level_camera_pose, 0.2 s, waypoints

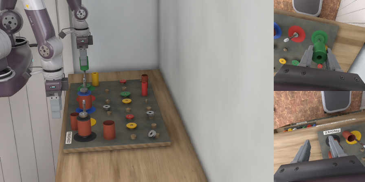R -285 636 1333, 0 100 0, -10 0 100, 55. L -254 642 1862, 0 100 0, -10 0 99, 38. Base. Camera 798, -1 39 92, 100 2 0
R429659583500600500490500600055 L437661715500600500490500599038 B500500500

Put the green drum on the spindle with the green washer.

L437662715500600500490500599033
